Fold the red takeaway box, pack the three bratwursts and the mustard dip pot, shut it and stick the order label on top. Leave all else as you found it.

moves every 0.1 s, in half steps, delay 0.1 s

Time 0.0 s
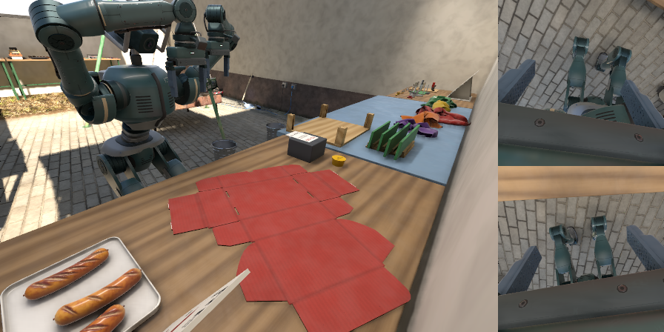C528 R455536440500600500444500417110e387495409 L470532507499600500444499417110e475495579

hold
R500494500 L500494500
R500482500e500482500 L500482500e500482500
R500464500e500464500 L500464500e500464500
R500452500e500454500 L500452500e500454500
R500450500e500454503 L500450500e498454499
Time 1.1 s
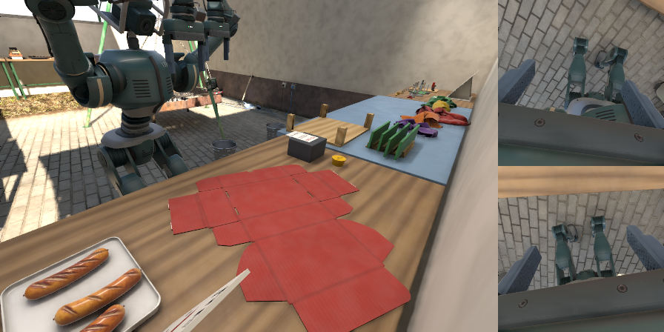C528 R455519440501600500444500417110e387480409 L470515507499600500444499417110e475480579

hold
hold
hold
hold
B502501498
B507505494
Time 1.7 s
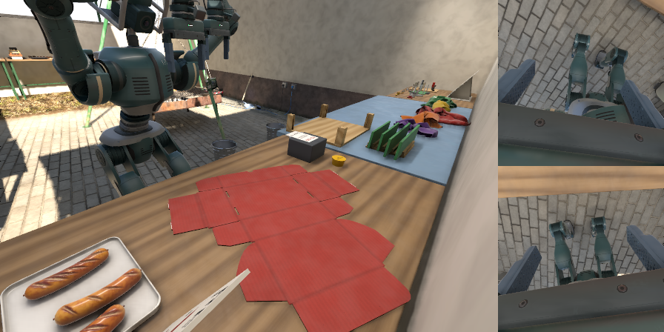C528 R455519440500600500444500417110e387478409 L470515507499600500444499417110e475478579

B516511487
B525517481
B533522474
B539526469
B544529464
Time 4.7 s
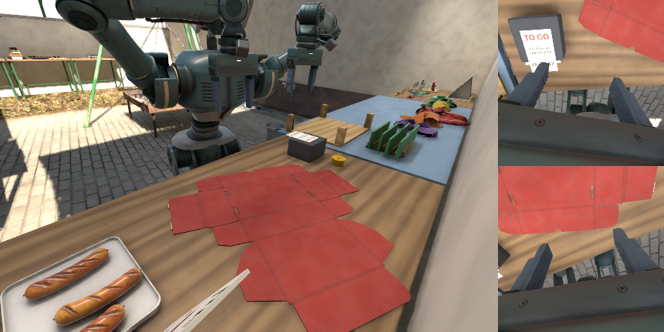C528 R491540402503600501413503451074e416484394 L546538451497600499413497451074e580485519

R444600502501510498500e446544483 L517606466498508503500e522536469
R444598502502510497500e446546486 L517606466498510503500e519536467
R443598503502510497500e447546488 L516606467498510503500e517538463
R443598503502508497500e450548491 L516606467496510502500e515540462
R444598502501508498500 L516606467496510502500e513542458
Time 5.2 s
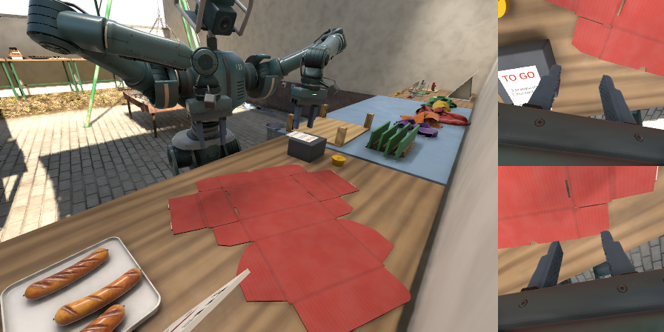C528 R476567403506600502409506459050e401496389 L550566443494600498409494459050e586495510

R449600502501508498500e455564490 L515606469499508502500e510544455
R468604504501506498500e479570485 L506606475499506502500e507544453
R488602506501504498500e502564480 L496602482e503540455
R499564504e511538485 L494564491
R502522501e505516494 L497522498
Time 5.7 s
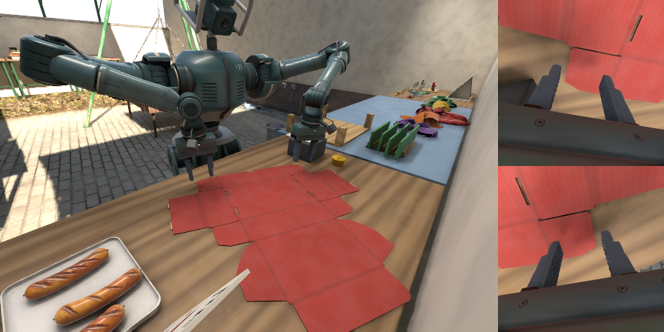C528 R467594404507600503407508464050e394512386 L552594437493600498407492464050e588506498

L500500500
hold
R501502498 L500502500
R501518498 L499518502e508520503
R502534497e510522493 L499534504e512538501
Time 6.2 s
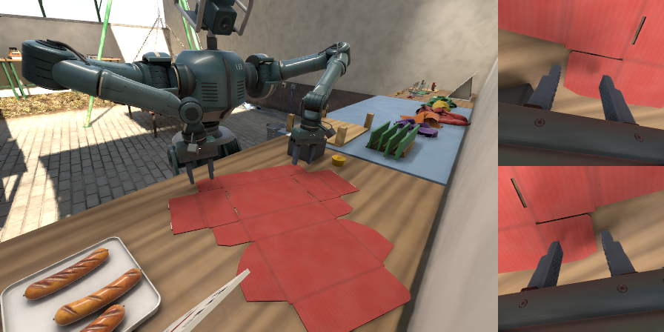C528 R467595404508600503407508464050e394514385 L552595437493600497407492464050e588507497

R502532497e507528493 L500534503499500502500
R503520500e504522495 L498522499
R500510500e501512498 L497510500
Re503508500
hold
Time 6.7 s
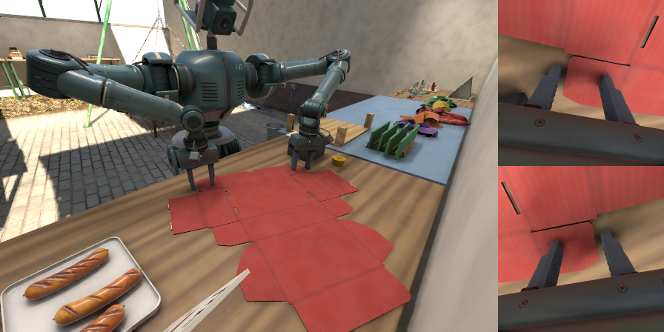C528 R468600403507600502407507464050e396519384 L552601437493600497407492464050e590513496

hold
R506506502 L494504498
R509506504 L491504496
R514504505 L486504495
R517502507 L485502494
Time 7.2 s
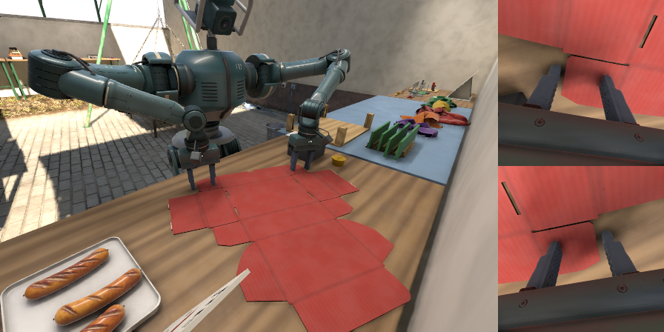C528 R468600403506600502407506464051e397519383 L551601437493600497407493464052e589513495

R514496505 L488498496
R508488503 L492490497
R508478503 L492478497
R509468504 L488468496
R515460506 L482460494
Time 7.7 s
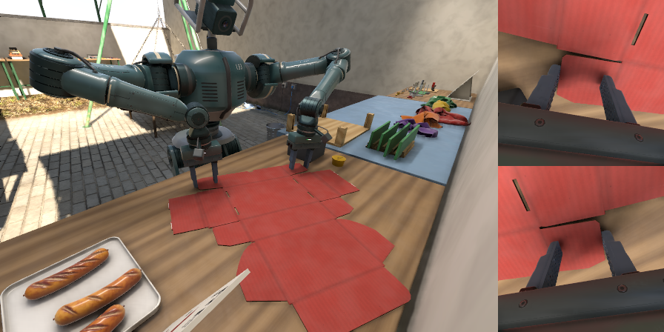C528 R470597404506600502407507464052e399518383 L550598436493600497407493464052e589512495

R523454509502500494500 L476454492498500506500
R532452511503500490500 L468452489496500512500
R532460511506500485500 L468462489494500515500
R503490500506500485500 L497490500495502514500
R471518489504500488500 L529518511496502512500
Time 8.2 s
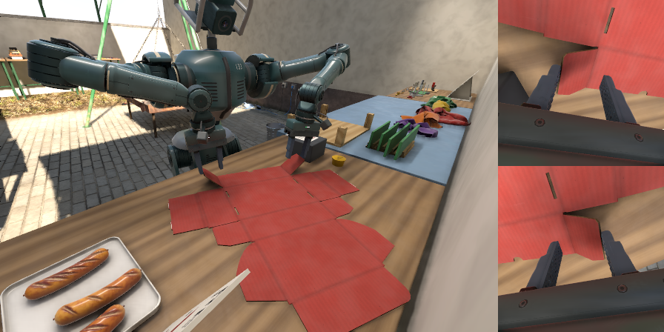C528 R475586406512599505407513465051e398514384 L545587434488599495408487464051e588508497

R468520489 L531520512
R488506496
R500500500501498498500 L502500501
hold
hold
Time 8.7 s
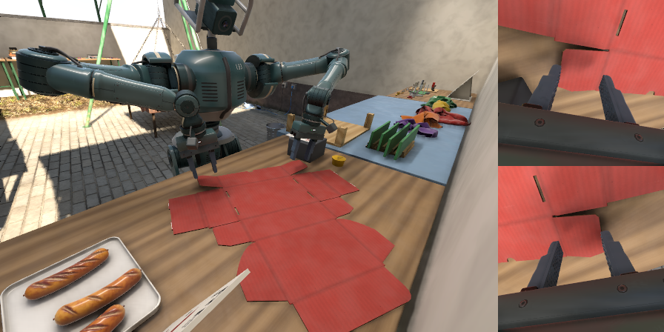C528 R470589404516598506408517464050e390518386 L550590436483598494408482465050e591512502

R491516496 L508516503500498500500e498498499
R483534493e489510505 L514532505e502508501
R488544496 L510542503
R502540501 L500542500
R513524507501500498500 L488526496
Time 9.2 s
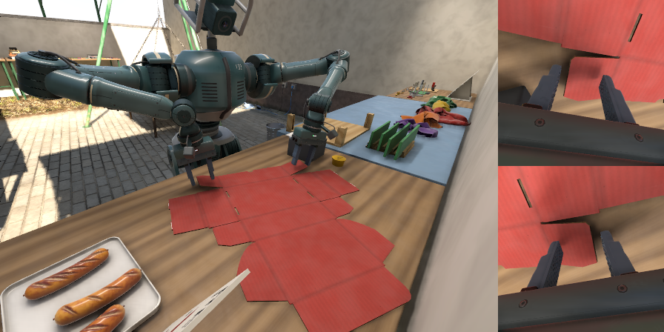C528 R468596403516598506408517464050e388520387 L551597437483598493408482464050e591514502

R517502507502502497500 L481500491499500502500
R518480506502502494500 L480478493498500506500
R520466507503500492500 L482466494496500509500
R527460510504498488500 L474460491496500512500
R535460513504500488500 L464460489496500512500
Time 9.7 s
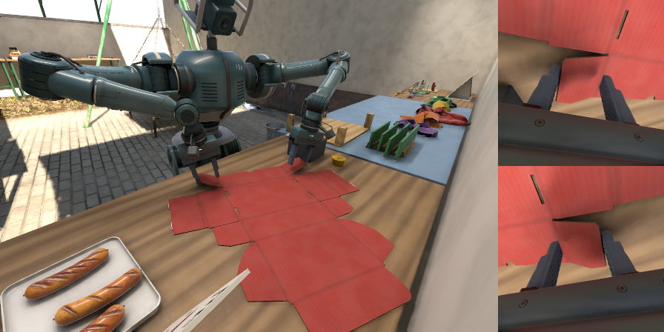C528 R472593405520598508409522465051e390520386 L547594435479597491409478464051e591514501

R547466517505500486500 L453468483495500514500
R556476521506500485500e531488491 L444476479494500515500e494494478
R560492524509500481500e533496489 L439492478493500520500e495504476
R560504524508500479500 L439504475492500521500
R560518524508500479500 L440518476492500521500
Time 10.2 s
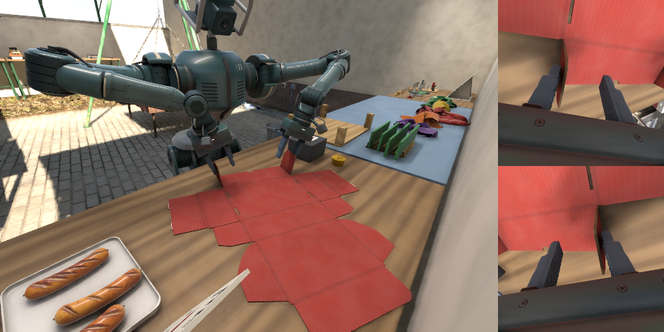C528 R486587410534593513413536466050e396517384 L534588430466593487414463466050e590513498

R554528522507500480500 L446528478493500520500
R541532515 L459534485
R523526506501500498500 L477526491499500502500
R483492483495500514500 L523492499505500486500
R447460457488500526500 L569458503509500474500e495450514
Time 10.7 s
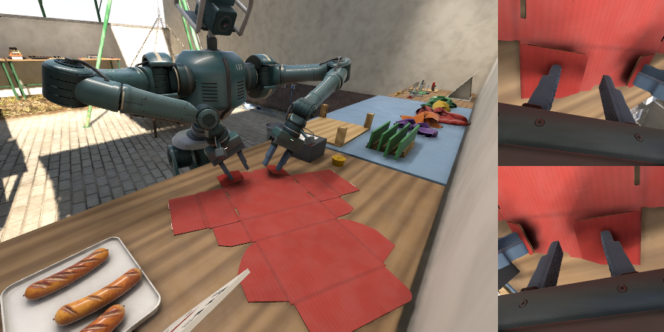C528 R496593414542589517417545468050e405522381 L524594426458589484417455467050e589519491

R437458430486500532500 L595456488512500467500
R447478407488500533500e486470509 L601478467512500467500
R467498392490500527500e500482503 L594500442512500474500
R485508388492500521500e515494496 L586510426510500480500
R499516386495500514500e527502493 L574516415505500486500
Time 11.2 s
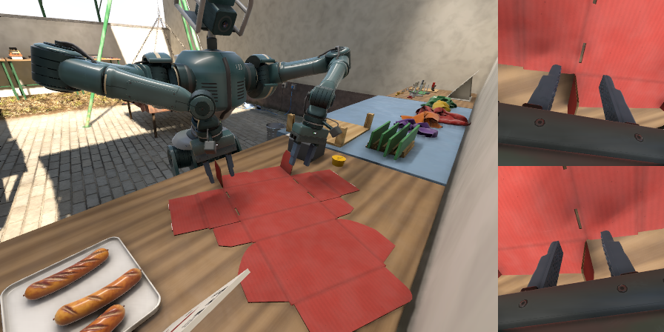C528 R484587392518598507408519465050e401515383 L548588418482598493409481464050e586511488

R509520385497500510500 L566520409501500491500
R513522386497500508500 L564522408502500494500
R516520390495500506500 L563522407502500494500
R511518399496500505500 L558520414502500494500
R513516408496500505500 L552520422502500494500
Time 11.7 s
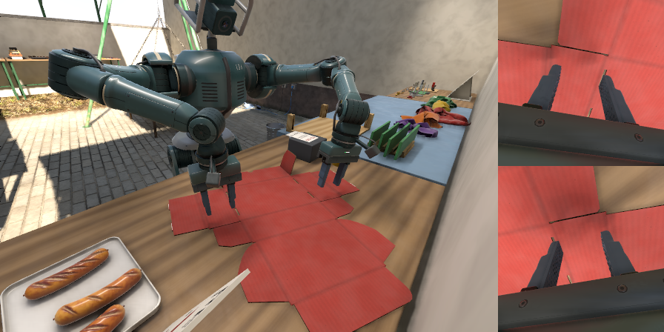C528 R486592362509599504407510464050e410518380 L566593394490599497408489464050e577518471

R509512430 L540516442
R505506462 L520510470500500497500
hold
hold
R502500501499500502500
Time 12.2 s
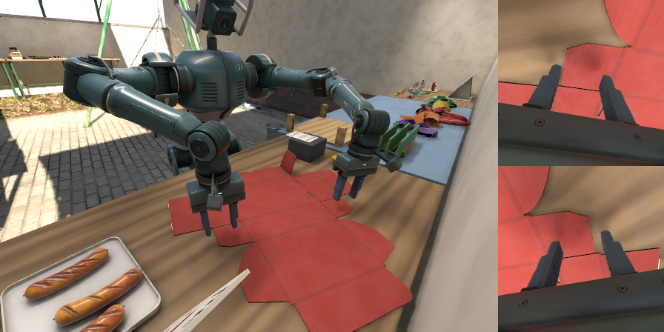C528 R488594350508600503407508464050e417521379 L573595385492600497407492464050e567526459

R500500500
hold
R502508501 L501510498
R506528502 L503528500
R509538501498498499500 L501538498
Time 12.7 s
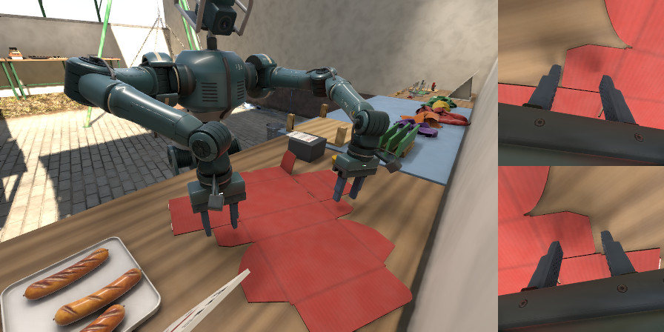C528 R488595351507600503407508464050e418521379 L573596385493600497407492463050e567527459

R507530500 L498528499
R506514502500500500500 L494514498
R508506503 L492506497
R511506505 L488506496500500500500
R515506506 L485506494
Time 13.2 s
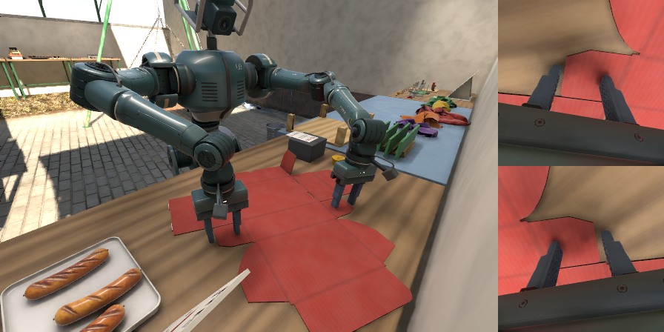C528 R489600351506600502407507464051e420524379 L573601384494600497407493463051e566530458

R515504506 L485502494
R511498505 L489496495
R509488504e502488501 L491486496
R511474505 L490474497
R515462506 L484466495
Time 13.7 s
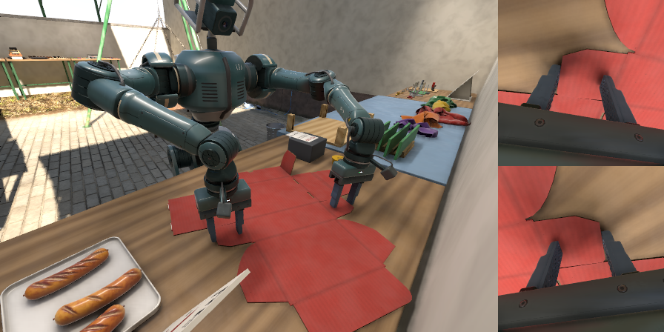C528 R491598351506600502407506464051e421523379 L572599384494600497407494463052e565529458

R520456510 L477458494
R528454513503500492500 L469454488497502508500
R535454516505498486500 L462454487495502514500
R525470510507498483500 L474472491495500516500
R491502499506500485500 L509504504495500514500
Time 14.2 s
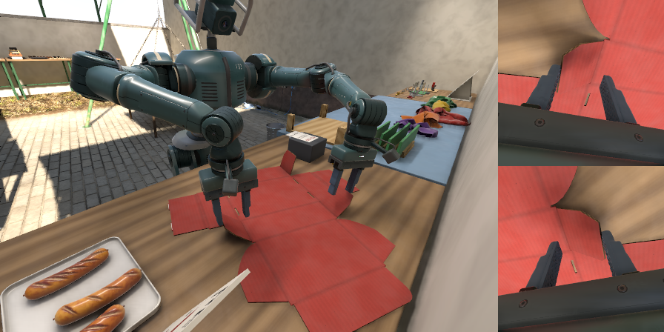C528 R495587353510599504407511464051e421518379 L567587382490599495407489464052e565523458

R468524489504500491500 L531524512497500510500
L523516509
R494502498
hold
hold
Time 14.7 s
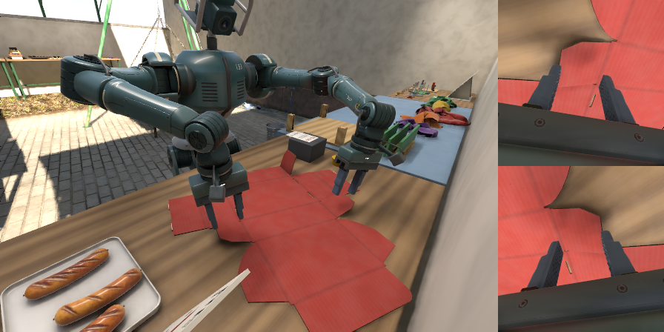C528 R491589352516599506408517464050e416520379 L571590384484599494408483464050e568526460

R491518496501500498500 L508516503499500502500
R485536494 L515534506
R488546496 L510546503
R502544501 L498544499
R512524504501500498500 L488524496499500502500e496508495
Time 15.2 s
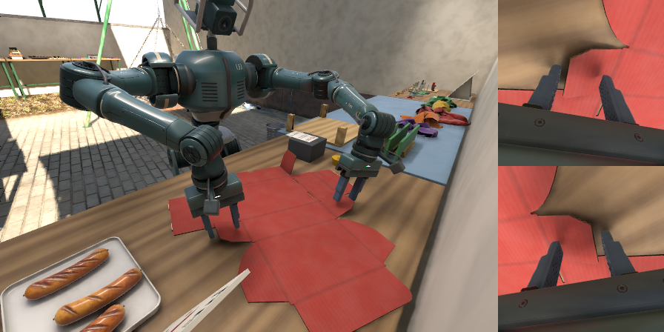C528 R489596351517598507408518464050e414523379 L573597384484598494408482464050e569529460

R518500506502500497500 L483500493498500503500e496496499
R520480507503500492500e504490501 L480478493497500508500e501488498
R519468509501500491500 L480466493496500509500
R529458511503500490500 L473458490496502512500
R538458515504500488500 L462460487496502512500
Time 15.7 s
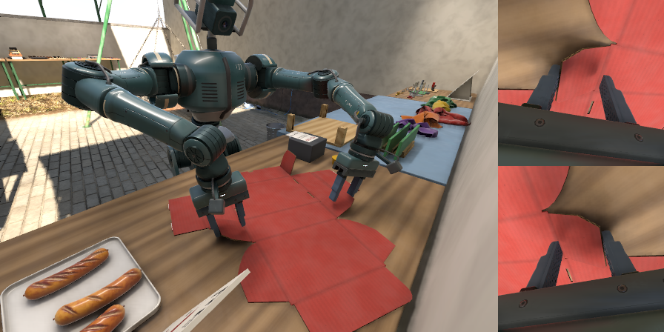C528 R493594352521597508409522464051e415523379 L569594383479597491409477464051e569528460

R549466518506500485500 L451468482495500514500
R555474523507500483500 L444476479494500515500
R561492525509500481500 L440490476494500518500
R562506523508500479500 L439504475492500521500
R560518524508500479500 L440520476492500521500
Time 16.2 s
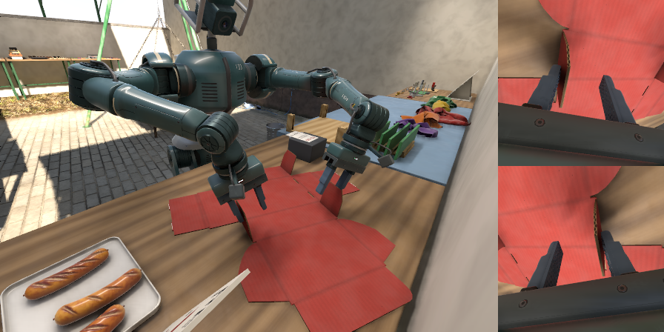C528 R507587358535593514414537466050e419523379 L555588377466593486414463466050e567527459

R554528522507500483500 L445530480494500518500
R541534518504500491500 L459534485497500510500
R520526510 L479526492499500502500
R477492501495500511500 L515492516504500488500
R432460495490500525500e472448502 L551460542509500474500
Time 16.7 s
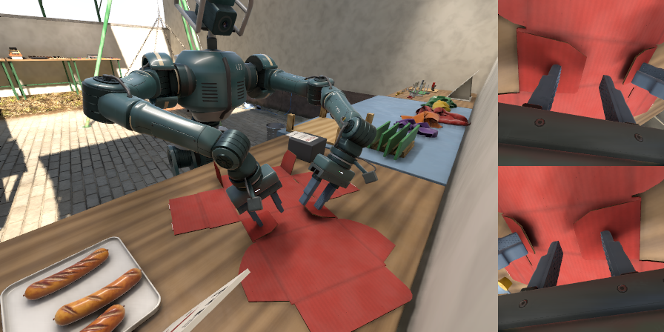C528 R517594362543589517417546468050e424530378 L545594374458589483417454468050e564534457

R404456502488500531500e451436506 L569456568511500468500
R395476518488500531540 L565476584512500469540e552436558
R392498526490500527540 L563498590512500474540
R393508528492500524540 L562506592509500477540
R391518527493500520540 L562518592507500480540
